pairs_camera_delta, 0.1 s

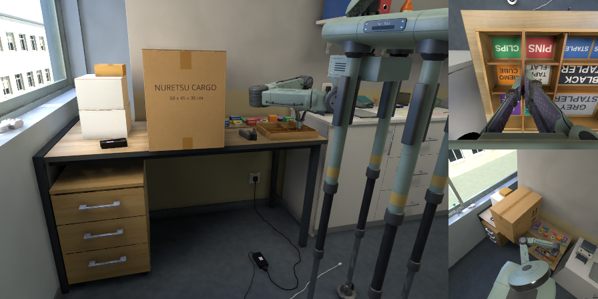R 435 -136 1611, -2 94 33, -97 7 -25, 3. Base. Camera 1194, 2 -94 -33

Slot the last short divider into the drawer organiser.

position x=+0 y=+5 z=+2 grip=-3 | base forward=+0 left=+0 turn_left=+0.0
